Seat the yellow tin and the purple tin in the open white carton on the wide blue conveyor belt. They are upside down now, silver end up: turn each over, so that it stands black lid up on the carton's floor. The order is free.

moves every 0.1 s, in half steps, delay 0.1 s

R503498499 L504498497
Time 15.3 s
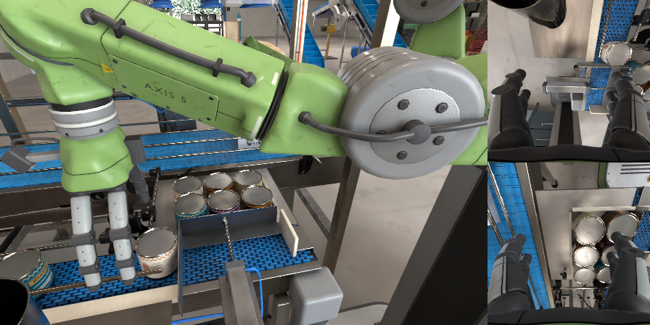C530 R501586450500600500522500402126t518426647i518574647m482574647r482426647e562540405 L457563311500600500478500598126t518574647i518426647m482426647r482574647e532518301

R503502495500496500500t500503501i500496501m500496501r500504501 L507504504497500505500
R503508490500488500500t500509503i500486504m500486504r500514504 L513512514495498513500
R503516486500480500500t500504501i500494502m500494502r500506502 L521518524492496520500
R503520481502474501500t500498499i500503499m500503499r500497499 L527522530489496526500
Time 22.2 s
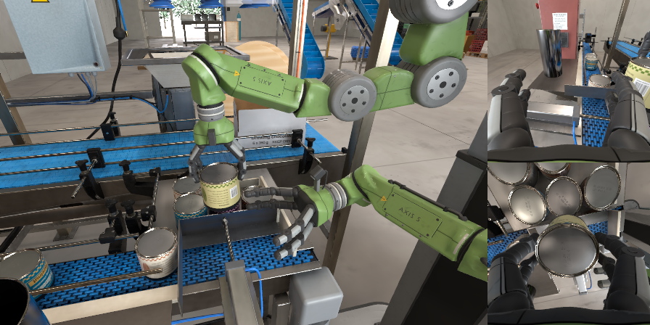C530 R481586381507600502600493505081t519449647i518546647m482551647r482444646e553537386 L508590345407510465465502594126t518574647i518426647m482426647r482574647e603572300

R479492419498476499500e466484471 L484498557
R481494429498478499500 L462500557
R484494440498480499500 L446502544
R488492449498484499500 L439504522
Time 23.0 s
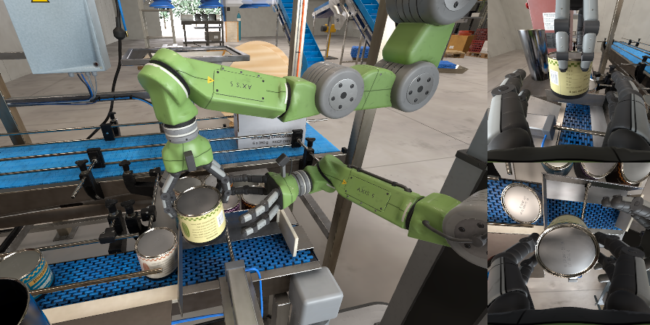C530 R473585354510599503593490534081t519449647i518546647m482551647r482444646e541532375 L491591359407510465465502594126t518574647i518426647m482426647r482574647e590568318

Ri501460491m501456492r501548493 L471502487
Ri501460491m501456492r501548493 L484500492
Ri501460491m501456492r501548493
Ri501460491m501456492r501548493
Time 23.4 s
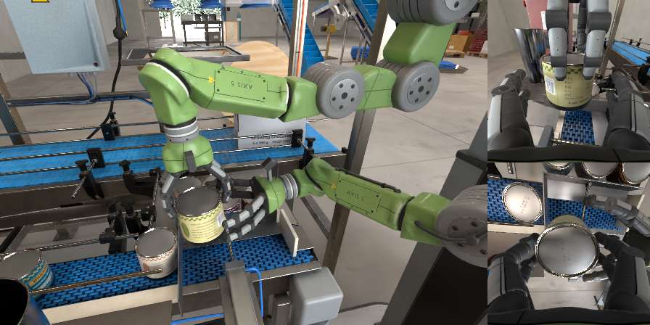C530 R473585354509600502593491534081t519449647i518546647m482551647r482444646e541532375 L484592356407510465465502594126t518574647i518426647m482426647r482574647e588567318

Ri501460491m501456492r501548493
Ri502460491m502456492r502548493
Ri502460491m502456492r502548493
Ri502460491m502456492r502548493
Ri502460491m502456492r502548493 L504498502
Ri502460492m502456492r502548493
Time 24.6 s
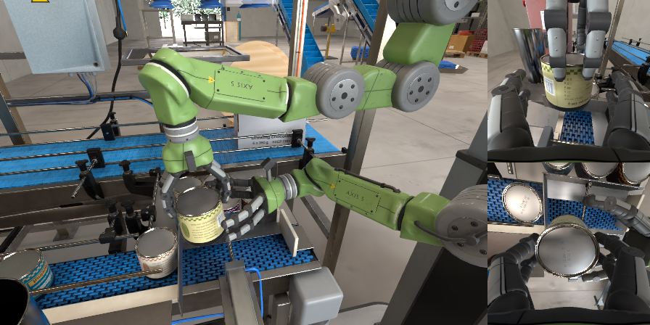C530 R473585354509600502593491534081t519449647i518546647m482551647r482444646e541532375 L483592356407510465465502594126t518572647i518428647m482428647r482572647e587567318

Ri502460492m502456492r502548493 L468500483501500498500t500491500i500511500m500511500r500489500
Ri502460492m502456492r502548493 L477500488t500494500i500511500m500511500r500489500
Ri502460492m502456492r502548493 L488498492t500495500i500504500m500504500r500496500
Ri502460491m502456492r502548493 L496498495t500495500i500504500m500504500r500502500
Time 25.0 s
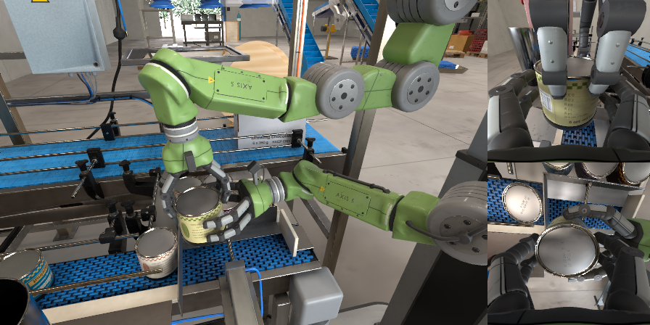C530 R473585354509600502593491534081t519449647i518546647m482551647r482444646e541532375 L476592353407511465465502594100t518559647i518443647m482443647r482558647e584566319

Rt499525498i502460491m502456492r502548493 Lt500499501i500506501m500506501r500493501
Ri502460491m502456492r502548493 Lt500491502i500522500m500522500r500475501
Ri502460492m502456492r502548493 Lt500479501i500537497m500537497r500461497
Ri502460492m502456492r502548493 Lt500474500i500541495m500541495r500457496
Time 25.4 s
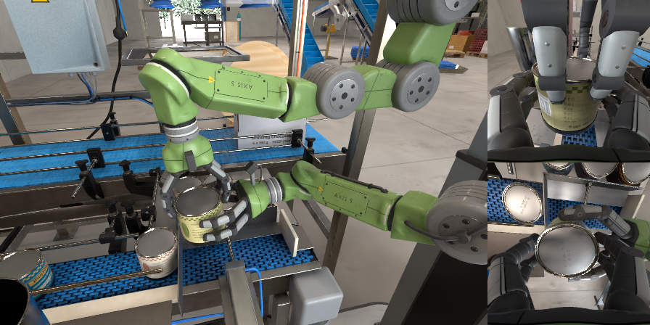C530 R473585354509600502593491534081t519449647i518546647m482551647r482444646e541532375 L475592353407511465465502594096t518558647i518446647m482446647r482557647e583566319

Ri502460491m502456492r502548493
Ri502460491m502456492r502548493 Lm500539495
Ri502460491m502456492r502548493
Ri502460492m502456492r502549493
Ri502460492m502456492r502549493
Ri502460492m502456492r502549493
R503498499t499513500i501479498m501477499r501525500
R503496499t500499500i500499500m500500501r500500501
R503494499i500501500m500501500r500499500
R503492499t500499500i500501500m500501500r500499500
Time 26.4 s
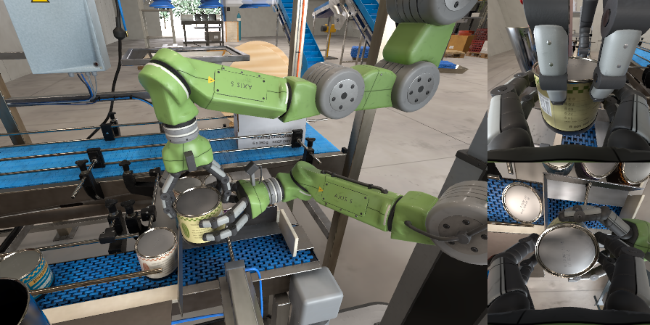C530 R473585355509600502593491534084t519447647i518547647m482552647r482442647e541532375 L475592353407511465465502594094t518557648i518447647m482447647r482557647e583566319

Rt500499500i500502500m500501500r500499500
R504494497t500498500i500502500m500502500r500498500
R502484496t500492500i500513500m500508500r500492500
R501466498t500487499i500517500m500513500r500488500
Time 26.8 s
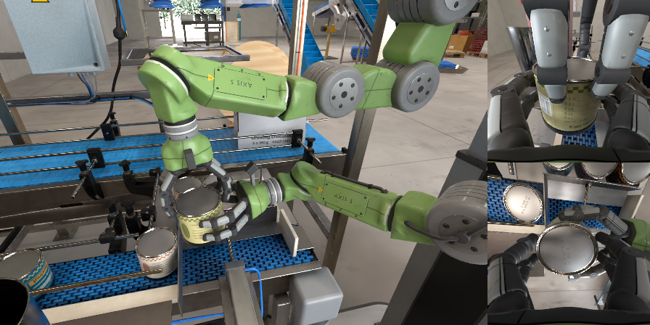C530 R473583354509600502593491534089t519445647i518550647m482554647r482440646e541531375 L475593353407511465465502594094t518557648i518447647m482447647r482557647e583566319

R498450499t500485499i500520499m500517499r500488500 L504496497509498505500
R496438500i500513499m500511499 L504496497526496511500
R496438500 L503496499547496518500
R495448502498500499500r500501500 L503496499572492526500
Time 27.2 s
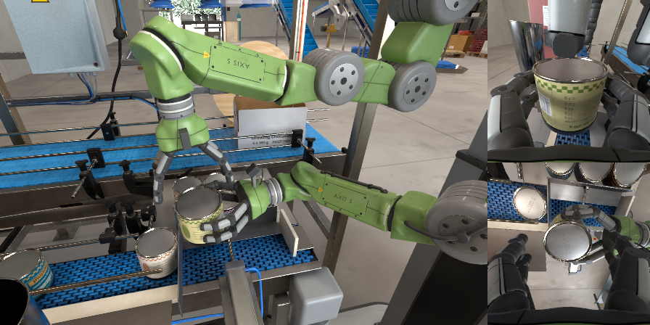C530 R472572355509600502594491534126t519429646i518571646m482571646r482426646e540525375 L475593353407511465464488592094t518557648i518447647m482447647r482557647e583566319

R496466503495498497500m500501500r500502500 L503498499586490534500
R498486504495498497500 L503496499588490534500
R498496504496498498500 L503496499589490533500
R498498504496498498500 L501496498591490534500
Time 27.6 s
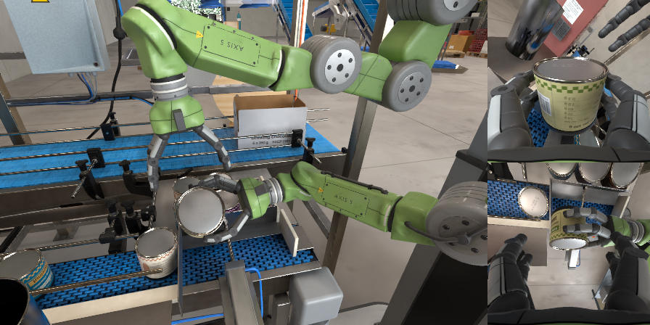C530 R471567355510599499593490535126t519428646i518572646m482572646r482428646e538520375 L475593353407511465469428562094t518557648i518447647m482447647r482557647e583566319

R498498504495498497500 L501496498591490534500
R498498504495498497500 L503496499591488534500
R498498504496498498500 L503498499591488534500
R500498504496498498500 L503498499590490535500
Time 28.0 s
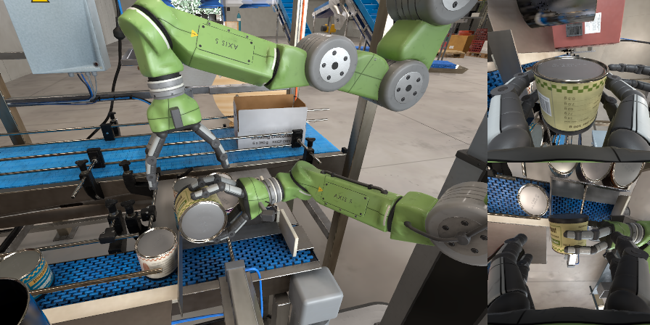C530 R470567356513599496592490537126t519428646i518572646m482572646r482428646e536519376 L475592353407511465489401498094t518557648i518447647m482447647r482557647e583566319

R502504501 L503496499590490535500
R506516497497500501500 L503496499591490534500
R508526493 L504496497591490534500
R511532492 L504496497591490534500
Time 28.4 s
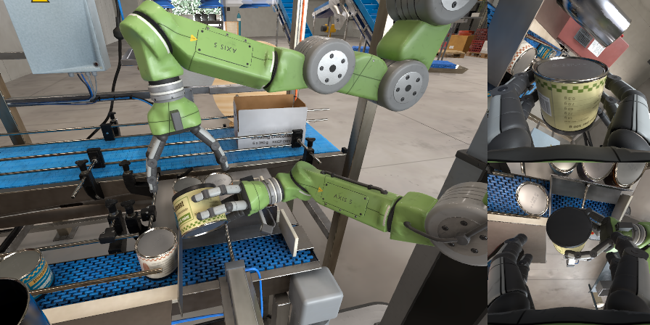C530 R470569356513599494592490538126t519428646i518572646m482572646r482428646e536520377 L475593353407511465515425436094t518557648i518447647m482447647r482557647e583567319

R509532491 L503496499581490531500
R508524493 L503496499562492523500
R506512497 L503498499537496515500
L503498499515498506500
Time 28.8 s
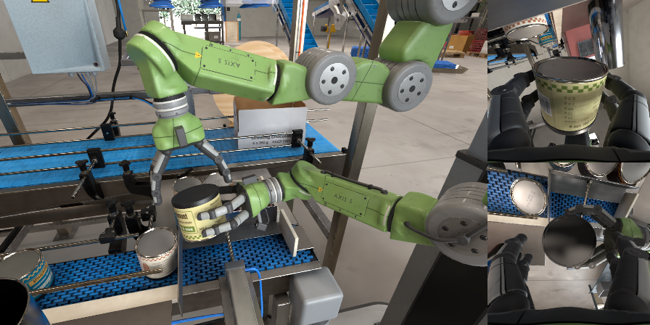C530 R471576355513599494592490538126t519428646i518572646m482572646r482428646e537525377 L475592353407511465531473409094t518557648i518447647m482447647r482557647e583567319

R504500497 L503496499504500502500
hold
hold
R508516493503500499500t500506500i500494500m500494500r500506500
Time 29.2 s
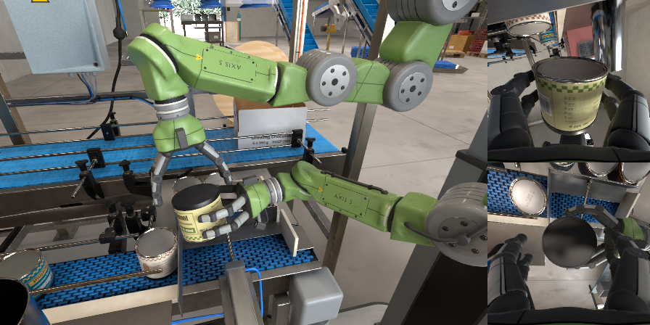C530 R471576355513599494592490538126t519428646i518572646m482572646r482428646e537526377 L475592353407511465532477408094t518557648i518447647m482447647r482557647e583567319

R515536488504500500500t500512500i500488500m500488500r500512500
R515542488t500512500i500488500m500488500r500512500
R512536490t500509500i500488500m500488500r500512500
R508526493t500505500i500488500m500488500r500512500
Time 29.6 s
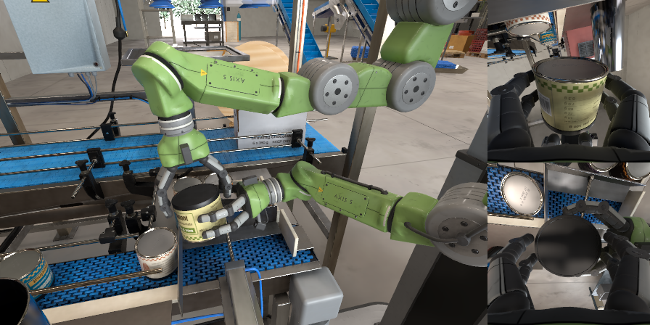C530 R473583353513599496592489538104t519440646i518560647m482560647r482440647e539530376 L475592353407511465532477408094t518557648i518447647m482447647r482557647e584567318

R505512496t500504500i500490500m500489500r500510500
R504504497t500505500i500495500m500495500r500501500
Rt500507500i500501500m500501500r500499500
Rt500501501i500490501m500491501r500510501
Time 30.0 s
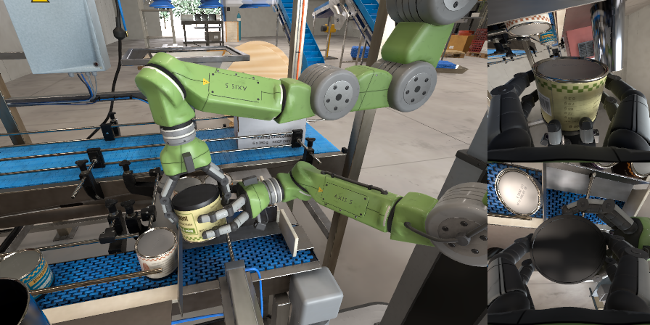C530 R473586352513599495592489538092t519445646i518553646m482552646r482446646e539533376 L475593353407511465532477408094t519557648i518447647m482447647r482557647e583567319

Rt500511501i500474499m500474499r500527499
Rt500522500i500459494m500459494r500539495
Rt500525499i500457493m500458492r500542493
Rm500460493
Rt499525499i500459493
Lt500482501i500531498m500530498r500467499
Lt500494501i500511501m500510501r500489501
L505496498t500501500i500499500m500499500r500501500
L507496499t500501500i500499500m500499500r500501500
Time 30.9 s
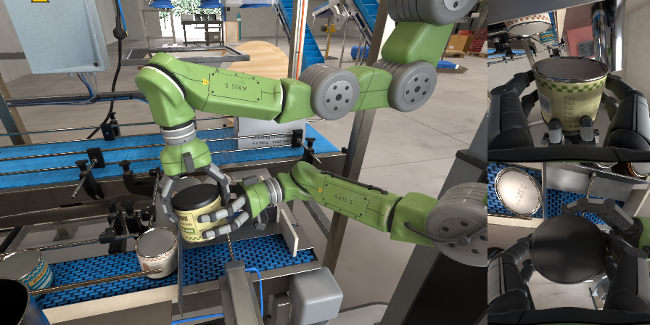C530 R473586352513599495592489538089t519446647i518551646m482550647r482448647e539533376 L475593353407511465532477408095t519557648i518446647m482447647r482557647e583567318

Lt500502500i500499500m500499500r500502500
L507500499t500502500i500499500m500499500r500502500
R498494499 L512500502t500505499i500495500m500494500r500505500
R479486501 L536496509t500509499i500487500m500487500r500511500
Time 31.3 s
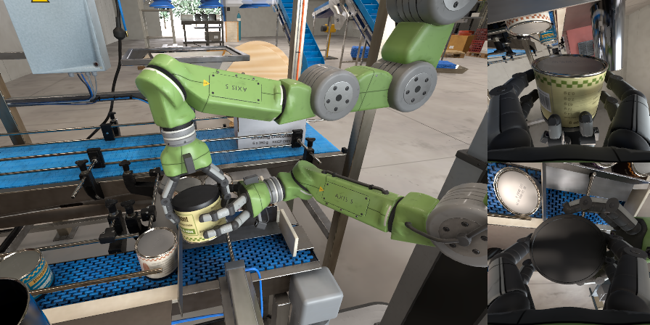C530 R474587352513599495592489538089t519446647i518551646m482550647r482448647e540533376 L476592353407511465532477408100t519560648i518443647m482444647r482560647e584567318

R460476504501500498500 L560486520t500513499i500483499m500483499r500513500
R446472526502500501500 L567468523i500488499m500488499
R442474551 L560448520
R451480578502500505500 L541432512
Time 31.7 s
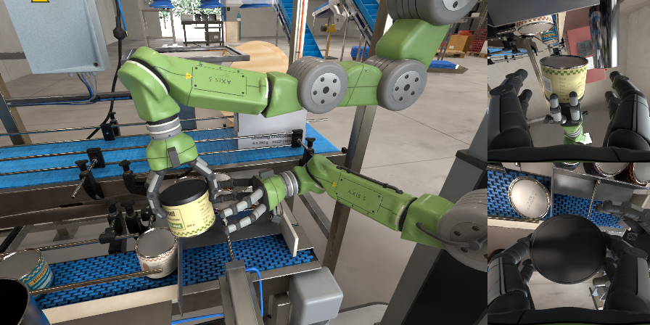C530 R465584355514599496592488538089t519446647i518551646m482550647r482448647e532528375 L486589357407511466531477408126t519573647i518427646m482427646r482573647e589569317

R465484594 L520426506
R485488603502502505500 L508428502
R499490606501502507500 L504436500
R516492603502502505500 L504446500
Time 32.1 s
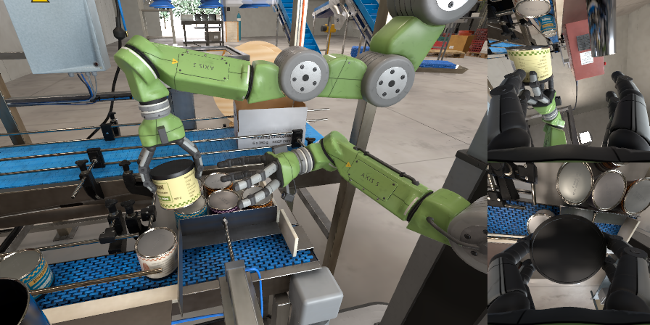C530 R457581375511599497592491537089t519446647i518551646m482550647r482448647e527525383 L491574359407511466531477408126t519574646i518426646m482426646r482574647e592569315

R528492602503502504500 L504458497
R536492600503504504500 L504476497
R541492598 L502492496
R547492596502502501500
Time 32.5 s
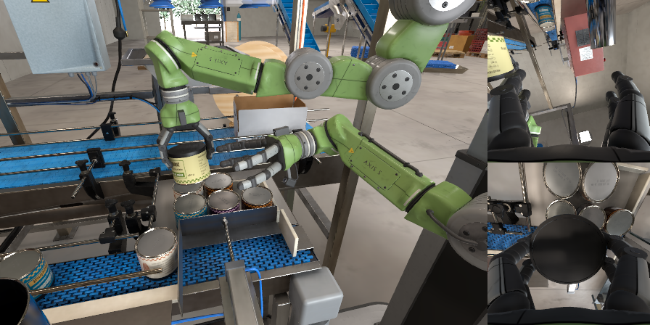C530 R461580398507600497593494535089t519446647i518551646m482550647r482448647e533527393 L491566359407511465531477408126t519574646i518426646m482426646r482574647e592568316

R550494596504502502500
R553494593503504504500
R557494590503504504500e540500527
R559494589505502503500e540500523
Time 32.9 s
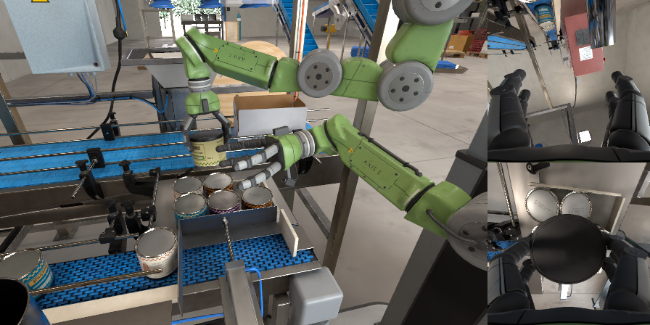C530 R472580419505600498594496533089t519446647i518551646m482550647r482448647e542528400 L491566359407511465532477408126t519574646i518426646m482426646r482574647e591568316

R563494587505502503500e539508520
R565496583505502503500e540516518
R568496582506504505500e539526516 Le499504502
R570494582506504505500e539522511
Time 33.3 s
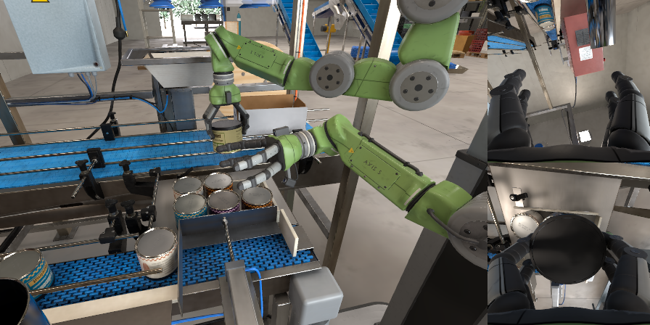C530 R485580439502600501595498532089t519446647i518551646m482550647r482448647e552530405 L491566359407511465532477408126t519574646i518426646m482426646r482574647e592568316

R574492579507502504500e536522514 Le499498502
R574488579509502505500
R572488578509502505500
R569482579509502505500e522510518 Le499498502
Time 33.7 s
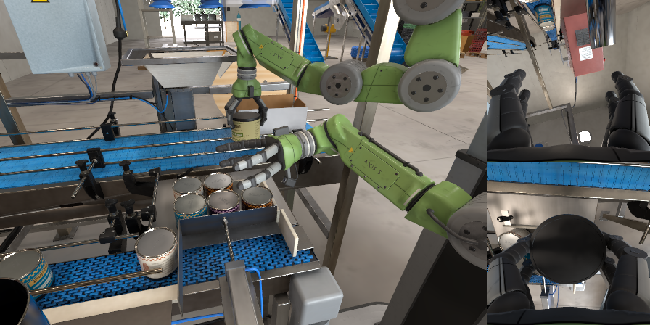C530 R500579457497600505596501530089t519446647i518551646m482550647r482448647e561535407 L491565359407511465532477408126t519574646i518426646m482426646r482574647e592568316

R569476579509502505500e518506521
R561468581509502505500e513494527 L503498499
R555462585508500502500e505484534
R544458588508500502500
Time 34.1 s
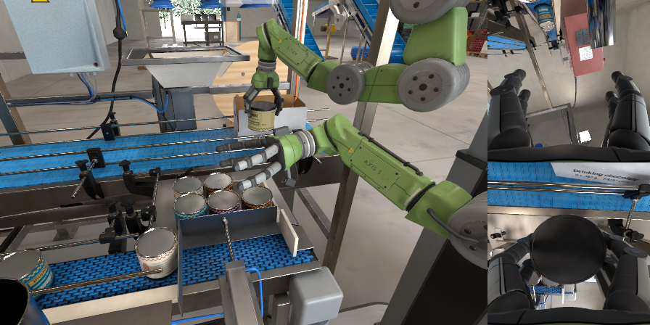C530 R514575475493599511596503528089t519446647i518551646m482550647r482448647e566536412 L491565359407511465532477408126t519574646i518426646m482426646r482574647e592568316

R532456591509500500500
R521452594509498500500
R513454597507496499500
R503462598
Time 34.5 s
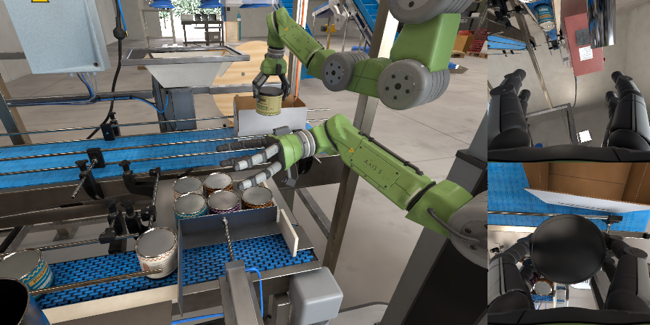C530 R521566496493598516596502529089t519446647i518551646m482550647r482448647e564530423 L491565359407511465532477408126t519574646i518426646m482426646r482574647e592568316

R497472597503496499500
R488482593501496498500
R483490586501496498500
R477496571498496499500
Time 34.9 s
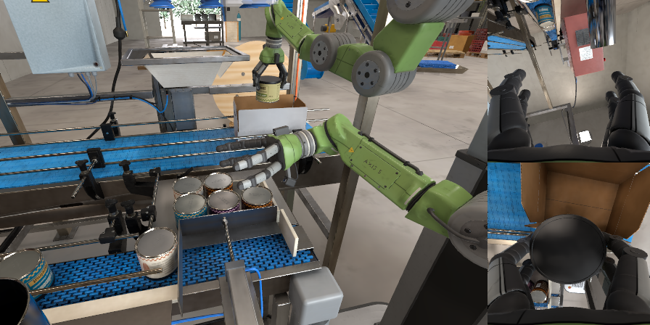C530 R521561518494598516595500532089t519446647i518551646m482550647r482448647e558520441 L491565359407511465531477408126t519574646i518426646m482426646r482574647e592568316

R474500559498496499500
R474498545500496500500
R474496532
R484494514501498503500
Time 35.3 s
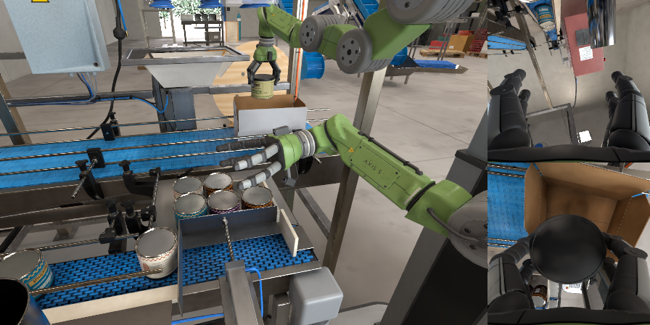C530 R516562532495599514594500535089t519446647i518551646m482550647r482448647e553510454 L491565359407511465531477408126t519574646i518426646m482426646r482574647e592568316

hold
R500496496502500501500
hold
hold
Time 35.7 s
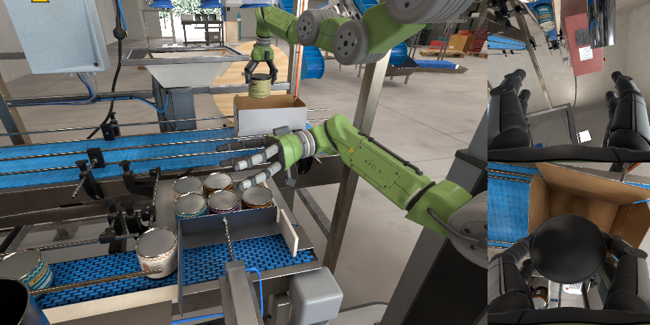C530 R513562535495599514593500536089t519446647i518551646m482550647r482448647e551507457 L491565359407511465532477408126t519574646i518426646m482426646r482574647e592568316

hold
hold
R503494495
R504494493
hold
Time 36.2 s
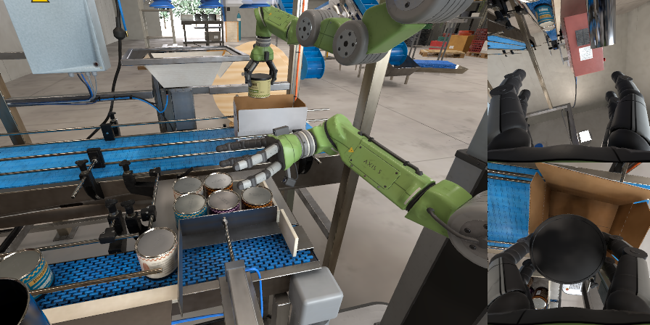C530 R513562535495599514593500536089t519446647i518551646m482550647r482448647e551508457 L491565359407511465532477408126t519574646i518426646m482426646r482574647e592568316

hold
hold
R504496497 L504502497e497506505
R504508497 L504512497e497518505
R505524496e498522504 L504526497e497530505
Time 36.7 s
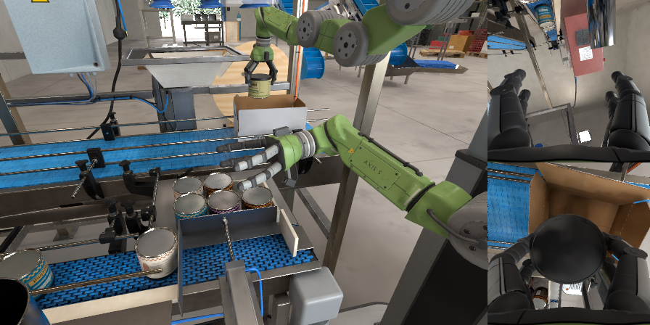C530 R513563535495599514593500536089t519446647i518551646m482550647r482448647e551508456 L491566359407511465532477408126t519574646i518426646m482426646r482574647e592568316

R503538495e498536504 L501540498e497542505
R502546496e498546504 L501550498e498548504
R504552497e498550504 L504556497e499548502
R504546497e500546504 L504552497e498544504
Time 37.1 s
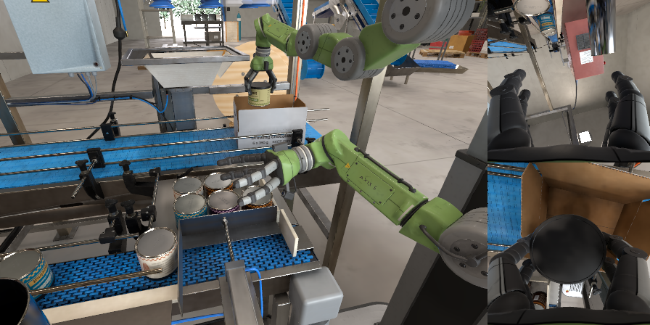C530 R513573534495599514593500536089t519446647i518551646m482550647r482448647e551516456 L491576359407511465532477408126t519574646i518426646m482426646r482574647e592577316

R505540496e498544504 L504544497e498542504
R505534496e498540504 L504540497e497542505
R504536497e498540504 L504540497e497542505
R502536496e498538504 L501540498e497542505
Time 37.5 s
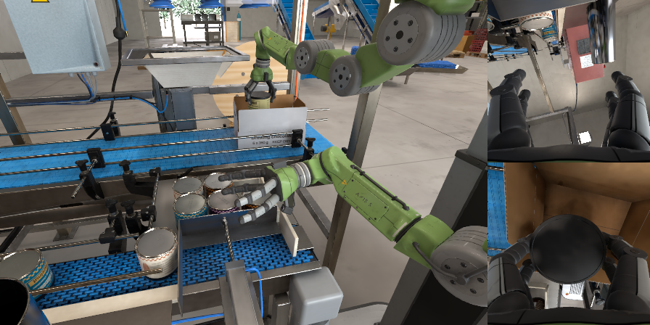C530 R513582534495599514593500536089t519446647i518551646m482550647r482448647e551527456 L491586359407511465532477408126t519574646i518426646m482426646r482574647e592587316

R502530496e498536504 L501534498e497542505
R504516497e498524504 L503520499e497532505
hold
L504498497
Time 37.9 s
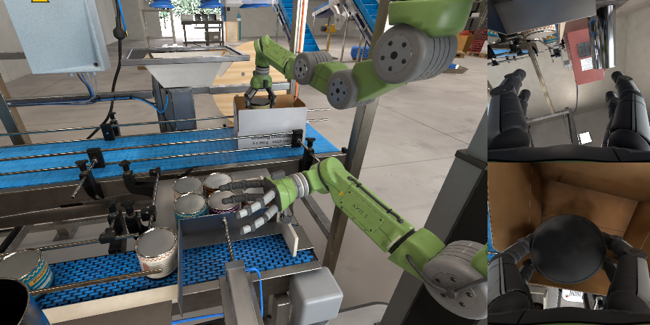C530 R513589535495599514593500536089t519446647i518551646m482550647r482448647e551535456 L491593359407511465532476408126t519574646i518426646m482426646r482574647e592596316

hold
hold
hold
R502516496
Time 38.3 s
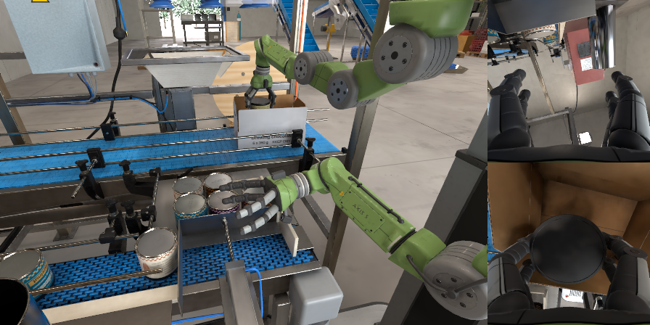C530 R513589534495599514593500536089t519446647i518551646m482550647r482448647e551535456 L491593359407511465532477408126t519574646i518426646m482426646r482574647e592596316

R502536496
R503550495
R504554497
R504558497i501458493m501460493r501542494
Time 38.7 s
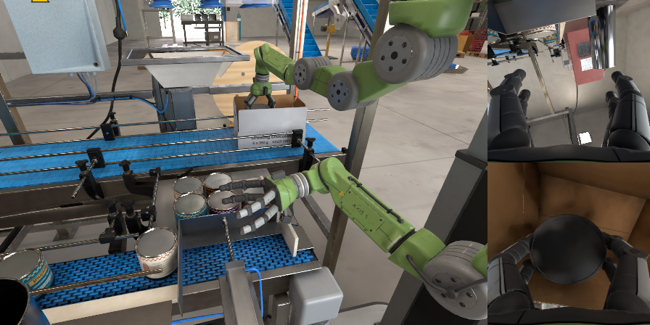C530 R513598534495599514593500536089t519446647i518551646m482550647r482448647e551539456 L491593359407511465532477408126t519574646i518426646m482426646r482574647e592596316

R504554497
R504546497
R505540496i501458493m501460493r501542493
R504530497i501458493m501460493r501542493
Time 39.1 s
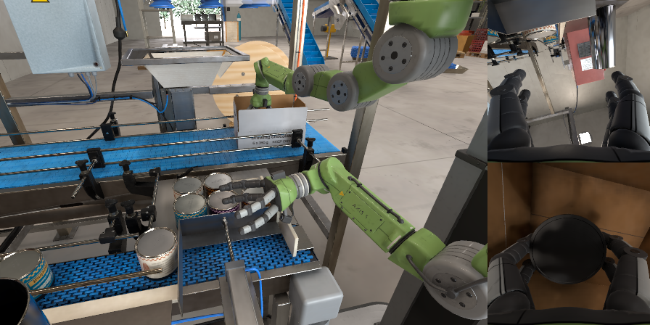C530 R513610534495599514593500536089t519446647i518551646m482550647r482448647e551545456 L491593359407511465532477408126t519574646i518426646m482426646r482574647e592596316

R502524496i501458493m501460493r501542494
R502518496i501458493m501460493r501542494
R502514496i501458493m501460493r501542493
R504508497i501458493m501460493r501542493
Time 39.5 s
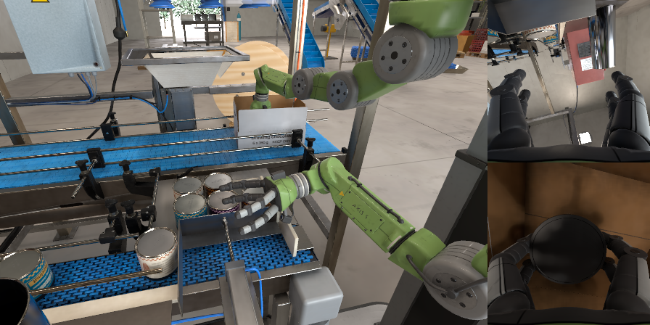C530 R513618534495599514593500536089t519446647i518551646m482550647r482448647e551547456 L491593359407511465532477408126t519574646i518426646m482426646r482574647e592596316

R504506497i501458493m501460493r501542494
Ri501458493m501460493r501542494
Ri501458493m501460493r501542494
Ri501458493m501460493r501542493
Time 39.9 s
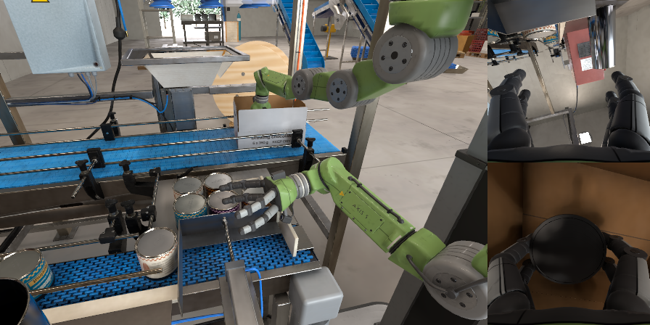C530 R513619535495599514593500536089t519446647i518551646m482550647r482448647e551547457 L491593359407511465532477408126t519574646i518426646m482426646r482574647e592596316

Ri501458493m501460493r501542493
R503498495t499518500i501468497m501469496r501532497 L502498496
Rt500506500i500489500m500489500r500511500 L498496483502500501500
R502494496t500499500i500501500m500501500r500499500 L495494466503500504500
Rt500499500i500501500m500501500r500499500 L493494453503500506500
R504492497t500498500i500501500m500501500r500499500 L490492445505500507500
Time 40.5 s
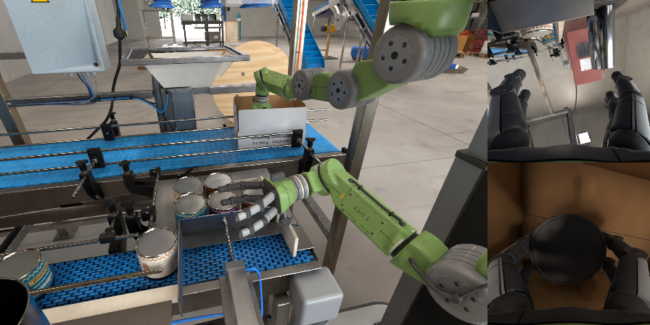C530 R513619534495599514593500536092t519445646i518553646m482551647r482447646e551547457 L491592356407510465532478408126t519574646i518426646m482426646r482574647e592597313

R505492496t500498500i500501500m500502500r500498500 L489490438507502508500
R504490497t500495500i500505500m500507500r500495500 L489490431507502508500
R502472496t499490500i500511500m500512500r500489500 L484490426504500509500
R501450498i500511500m500512500r500490500 L482492425504500509500
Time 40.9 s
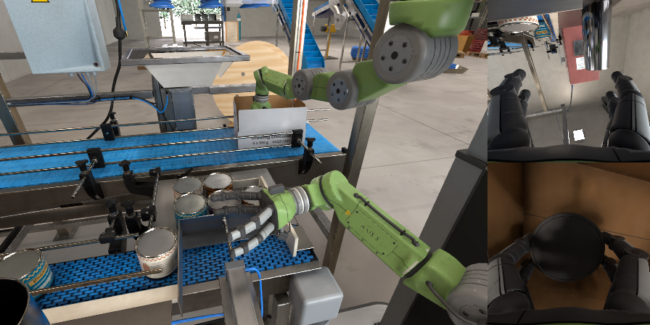C530 R513618534495599514593500536098t519441647i518555646m482554647r482444646e551547457 L488591342406507467532484407126t519574646i518426646m482426646r482574647e596599305

R501430498t499496500 L484492426507500508500
R501416498m500503500 L486492427507500508500
R504406493500504500500t500501500 L486492432505500507500
R507400486502510501500 L488494437505500507500
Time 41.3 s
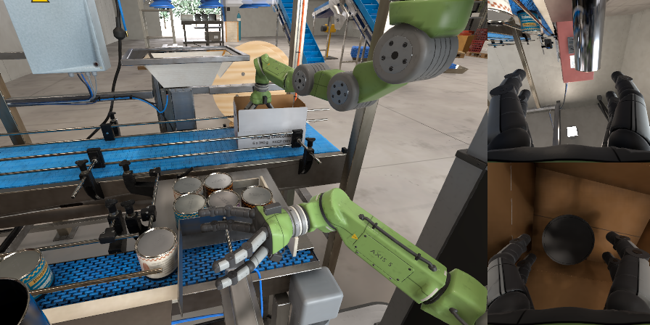C530 R513604535494599514593500536116t518434647i518566647m482566647r482434647e551543456 L483589326406503467532490406126t519574646i518426646m482426646r482574647e601600297

R508398475503516504500 L489492443505500507500
R511400465506522505500 L491494448503500506500
R512410450507530508500 L491494452503500506500
R514426435506538510500 L493494458504500505500
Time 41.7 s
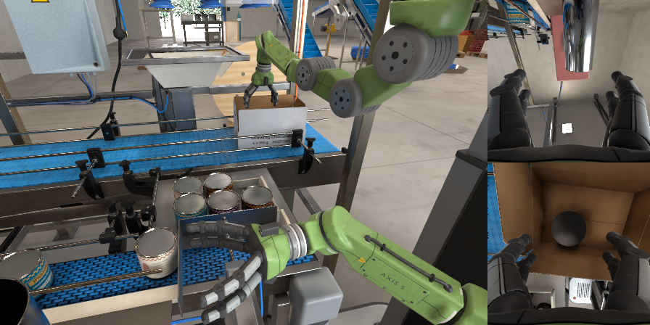C530 R514582530493598519597502525116t518434646i518566647m482566647r482434647e553539451 L480588314405499468532495405126t519574646i518426646m482426646r482574647e604600294

R512460421503544511500 L496496464503500504500
R507496409502548513500 L497496471503500504500
R498524404500550513500 L498498483
R491538405498548512500
